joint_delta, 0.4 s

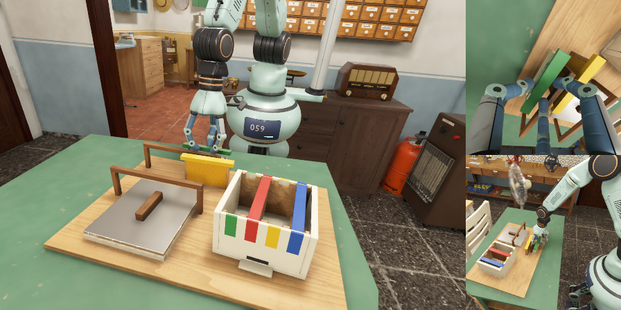R joints 19 27 117 8 23 -20, 438 -148 99, 13 -2 -99, 99 -11 13, 36, tips 0 -26 147, 23 13 147, -22 13 147. Torso joints 311. Base. Camera 1016 -17 391, -88 -9 -47, -14 99 7

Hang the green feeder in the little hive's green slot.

R501503504509488490499t500500500i500500500m500500500 B500500500
